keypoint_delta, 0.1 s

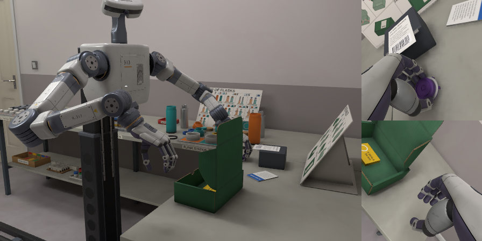R -65 317 876, 5 100 -1, 99 -5 -14, 40, tips 15 19 124, 21 75 125, 4 74 125, -13 75 122, -27 76 110. L 279 459 1412, 1 100 0, -95 1 31, 38, tips 15 -19 124, 21 -73 125, 4 -72 124, -12 -67 122, -28 -69 109. Base. Camera 1280, 0 20 98, 100 0 0

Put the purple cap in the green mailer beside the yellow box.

R501500500495500501504500499t500500500i500500500m500500500l500500500 L500503501512499496484501505t501485497i499507499m500505500r500499500l500500500 B500500500
